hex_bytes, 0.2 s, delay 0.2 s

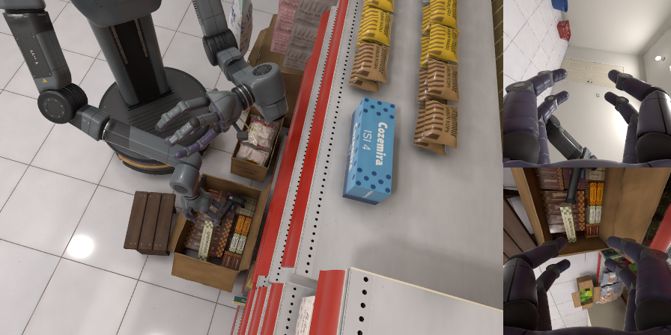R -76 1221 331, 23 96 -18, 94 -27 -23, 66, tips 22 -43 176, 22 43 176, -22 42 176, -22 -42 176. L -128 657 354, -81 12 -57, -4 -99 -15, 68, tips 22 44 176, 22 -43 176, -22 -43 176, -22 43 176. Camera 1715, 7 91 41, 100 -8 0

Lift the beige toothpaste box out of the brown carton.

8187C48E08008008008FE80080080080080080080080080080080080081B71881C8008008008CD800800800800800800800800800800800800
